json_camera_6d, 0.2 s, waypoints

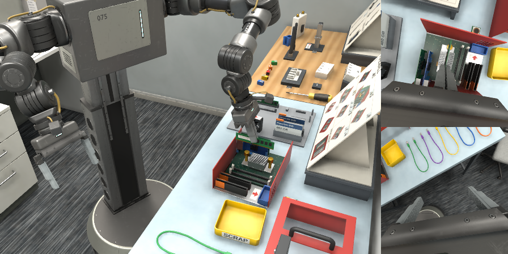R -301 116 929, 38 89 26, -66 45 -60, 110. L 212 37 1192, 33 85 41, -46 53 -71, 2. Base. Camera 857, -3 -81 -58
{"right": {"position": [-0.301, 0.116, 0.929], "rotation": [0.649, -0.058, -0.759, -0.660, 0.453, -0.599], "gripper": 0.110}, "left": {"position": [0.212, 0.037, 1.192], "rotation": [0.823, -0.049, -0.566, -0.460, 0.529, -0.714], "gripper": 0.002}, "base": [0.000, 0.000, 0.000]}

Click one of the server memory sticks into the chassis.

{"right": {"position": [-0.301, 0.115, 0.929], "rotation": [0.649, -0.058, -0.759, -0.659, 0.454, -0.599], "gripper": 0.110}, "left": {"position": [0.202, 0.090, 1.171], "rotation": [0.821, -0.053, -0.568, -0.462, 0.523, -0.716], "gripper": 0.000}, "base": [0.000, 0.000, 0.000]}
